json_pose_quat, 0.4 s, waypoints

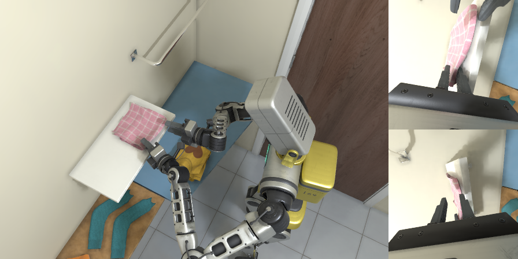R 494 -19 397, 95 -18 -24, -24 5 -97, 30. L 564 70 382, 82 -51 -24, -25 5 -97, 17. Base. Camera 200 612 1554, 15 -48 -86, -96 -29 0
{"right": {"position": [0.494, -0.019, 0.397], "rotation": [0.396, -0.501, 0.607, -0.472], "gripper": 0.030}, "left": {"position": [0.564, 0.070, 0.382], "rotation": [0.276, -0.411, 0.671, -0.553], "gripper": 0.017}, "base": [0.000, 0.000, 0.000]}

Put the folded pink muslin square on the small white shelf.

{"right": {"position": [0.483, -0.027, 0.419], "rotation": [0.415, -0.501, 0.585, -0.484], "gripper": 0.040}, "left": {"position": [0.566, 0.070, 0.393], "rotation": [0.248, -0.435, 0.710, -0.496], "gripper": 0.031}}
